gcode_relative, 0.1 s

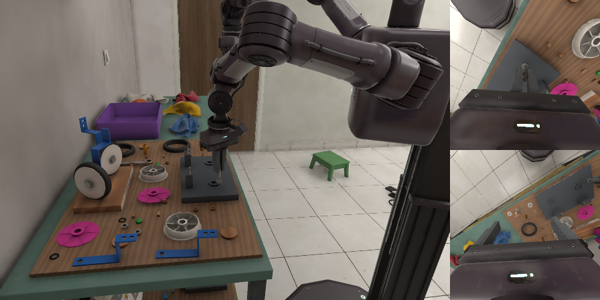R 550 -185 349, 0 0 -100, 0 100 0, 110. L 493 128 111, 0 0 -100, 56 83 0, 8. Base. Camera 246 920 531, 25 -88 -40, -96 -29 2

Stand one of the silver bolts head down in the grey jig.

T2 G91 G1 X8.5 Y-9.0 Z1.6 A-0.2 B-0.1 C-1.3 S5.6
